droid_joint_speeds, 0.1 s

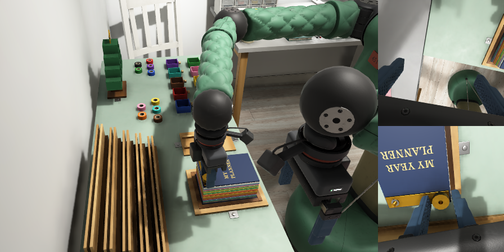R joints 93 2 -90 73 -88 90 69, 825 237 88, 0 0 -100, -2 100 0, 33. L joints 112 65 -96 99 -79 102 -150, 745 478 256, -1 0 -100, -8 -100 0, 110. Torso joints 526. Camera 1006 752 684, -19 -76 -62, -97 24 1

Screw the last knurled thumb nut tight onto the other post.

[0.05, 0.00, 0.03, -0.01, 0.04, 0.04, 0.00, 0.70, 0.00, 0.00, 0.00, 0.00, 0.00, 0.00, 0.00, 0.00, 0.000]
